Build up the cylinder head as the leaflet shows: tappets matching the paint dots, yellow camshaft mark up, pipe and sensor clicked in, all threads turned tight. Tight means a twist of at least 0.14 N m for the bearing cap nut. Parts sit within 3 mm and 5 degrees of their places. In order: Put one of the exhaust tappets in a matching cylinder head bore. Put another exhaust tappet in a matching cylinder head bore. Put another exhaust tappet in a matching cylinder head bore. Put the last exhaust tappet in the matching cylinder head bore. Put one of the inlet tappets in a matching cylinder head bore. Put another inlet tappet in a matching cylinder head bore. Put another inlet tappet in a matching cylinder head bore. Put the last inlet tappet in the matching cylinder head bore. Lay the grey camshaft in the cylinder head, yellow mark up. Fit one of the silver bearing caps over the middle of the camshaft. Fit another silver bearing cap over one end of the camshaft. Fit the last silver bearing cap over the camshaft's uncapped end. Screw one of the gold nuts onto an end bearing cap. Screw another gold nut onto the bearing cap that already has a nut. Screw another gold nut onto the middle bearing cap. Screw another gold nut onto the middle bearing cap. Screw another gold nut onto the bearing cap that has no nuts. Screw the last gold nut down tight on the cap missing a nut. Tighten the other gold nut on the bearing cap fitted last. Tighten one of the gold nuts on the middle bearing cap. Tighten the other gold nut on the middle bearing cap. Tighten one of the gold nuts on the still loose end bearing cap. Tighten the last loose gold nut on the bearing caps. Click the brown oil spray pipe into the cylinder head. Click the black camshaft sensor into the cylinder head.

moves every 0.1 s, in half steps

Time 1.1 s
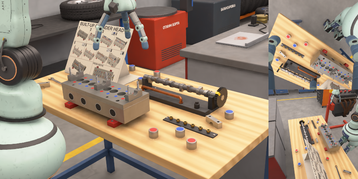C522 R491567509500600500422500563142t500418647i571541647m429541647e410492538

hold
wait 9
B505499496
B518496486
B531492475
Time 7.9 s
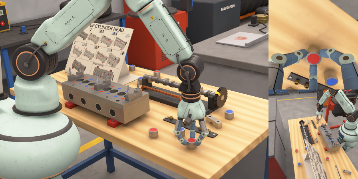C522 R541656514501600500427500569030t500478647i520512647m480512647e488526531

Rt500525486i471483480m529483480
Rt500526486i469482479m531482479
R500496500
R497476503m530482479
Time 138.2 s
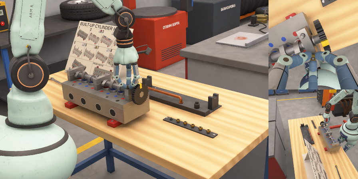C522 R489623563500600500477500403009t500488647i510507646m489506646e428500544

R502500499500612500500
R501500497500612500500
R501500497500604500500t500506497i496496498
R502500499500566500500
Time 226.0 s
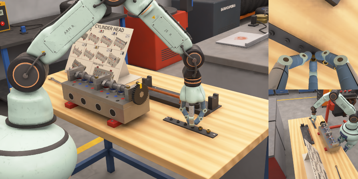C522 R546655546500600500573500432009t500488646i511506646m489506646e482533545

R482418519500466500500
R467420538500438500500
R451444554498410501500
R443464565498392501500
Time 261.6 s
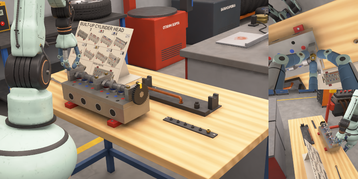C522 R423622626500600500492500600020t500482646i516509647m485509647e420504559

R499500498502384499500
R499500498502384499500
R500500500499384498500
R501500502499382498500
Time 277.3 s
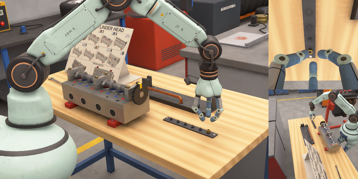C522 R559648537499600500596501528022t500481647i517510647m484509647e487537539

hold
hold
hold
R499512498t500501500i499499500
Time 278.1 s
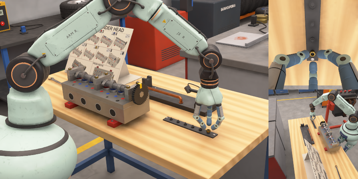C522 R559656535500600500596500529020t500482647i516509647m484509647e489540538

R499524498
R500514500
hold
hold
hold
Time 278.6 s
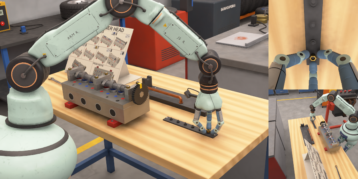C522 R559659535501600500596499529020t500482647i516509647m484509647e490542538

Rt500506500i496497500m504498500
hold
R500498500t500505500i495497500m504498500
Rt500501499i499500499m501499499
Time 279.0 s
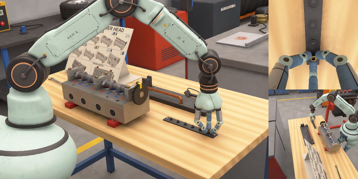C522 R559659535501600500596499529011t500487647i512507647m487507647e490542538

Rt500504497i495498497m504497497
Rt500504498
Ri496497498m504498499
hold
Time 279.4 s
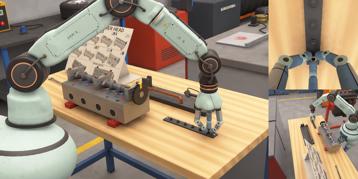C522 R559659535501600500596499529010t500488646i511506646m488507646e490542538

R499488503
R497466503500498500500m504498498
R488454526500482500500
R472460563501458502500t500504498
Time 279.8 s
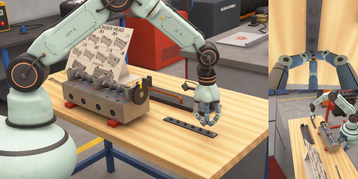C522 R557652539501600500592499539009t500488646i512506646m489507646e487537539

R462470595498440501500
R455476606498432501500i495497498
R448478608501428502500
R443478606501426502500t500504498i494496497m505497497
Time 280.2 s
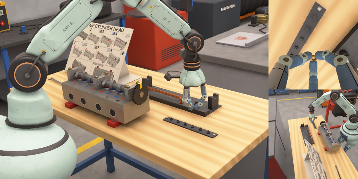C522 R547646562500600500561500580009t500488646i511506646m489507646e479531550

R438476599500426500500
R429476598501424502500
R423476594501424502500
R423478588501424502500
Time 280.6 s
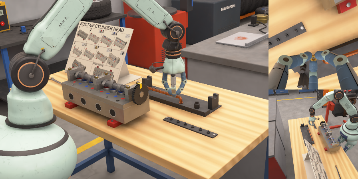C522 R531641583500600500506500600009t500488646i512506646m489507646e468524559

R417476588501422502500
R414476585501422502500
R412476579501422502500
R410476575501422502500
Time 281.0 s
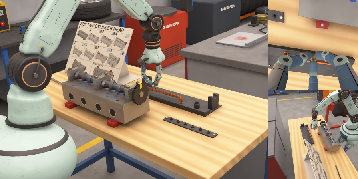C522 R512635601500600500448500586009t500488646i512506646m489507646e456518564

R406476575501418502500
R405476571501418502500
R402474565501418502500
R400474560503418501500
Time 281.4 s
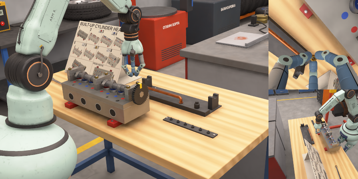C522 R491630617500600500408500538009t500488646i512506646m489507646e445513567

R397474557503416501500
R395472555500414500500
R393472550500414500500
R392474543501412502500
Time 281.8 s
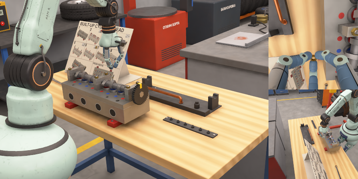C522 R467624628501600500404501473009t500488646i512506646m489507646e434509567

R390474538501412502500t500505498m504497498
R388472530501412502500
R389472523501414502500
R395476517499420503500
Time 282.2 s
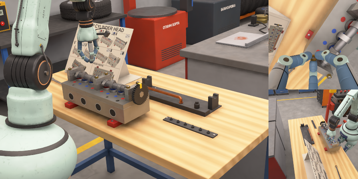C522 R442618635501600500442500419009t500488646i511506646m489507646e426506564

R414488510499434503500
R449510506501460502500
R476518504501480502500
hold
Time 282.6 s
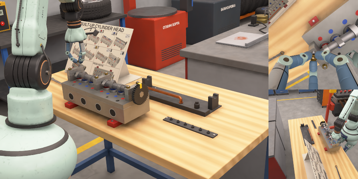C522 R432619636500600500466500406009t500488646i511506646m489507646e423506565

R498502501
hold
hold
R502508499
R501514497
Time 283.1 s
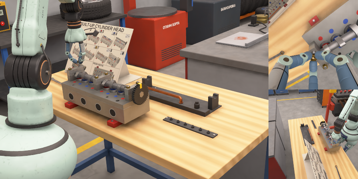C522 R432620636500600500466500406009t500488646i511506646m489507646e423506565

R501514497
R500512500
R500510500
R500508500500502500500
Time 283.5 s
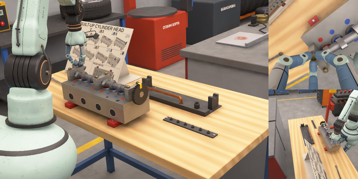C522 R432622636500600500466500406009t500488646i511506646m489507646e423507566

R500504500500514500500
R500502500500532500500
R500500500500554500500
R500500500500572500500
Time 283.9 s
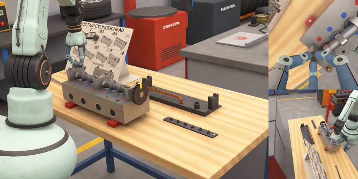C522 R432623636500600500444500417009t500488646i511506646m489507646e423507567

R500500500500588500500
R500500500500602500500
R500500500500608500500
R500500500498610501500m503496498
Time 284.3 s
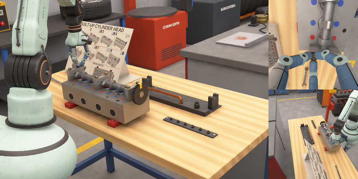C522 R432623636500600500403500477009t500488646i512505646m489507646e423507567

R500500500498608501500
R500500500500608500500
R500498500500610500500
R501498502500608500500
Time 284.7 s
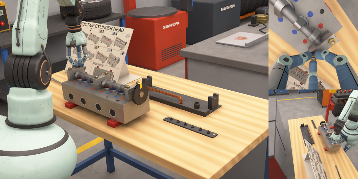C522 R432623636500600500417500556009t500488646i512505646m488507646e423507567

R501498502500608500500i493498497
R501498502500610500500
R501498502500612500500
R501498502500610500500
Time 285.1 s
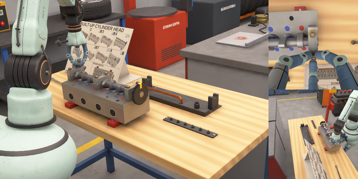C522 R432623636500600500486500599009t500488647i512506646m488506646e423507567

R501498502501608502500
R501498502501608502500
R503498501500610500500
R503498501500610500500
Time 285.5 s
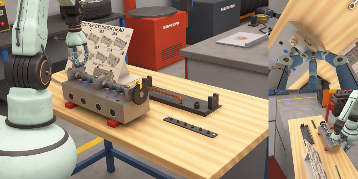C522 R432623636500600500563501577009t500488647i511506646m488506646e423507567

R503498501500610500500
R503498501500608500500
R503498501500608500500
R502498499500610500500
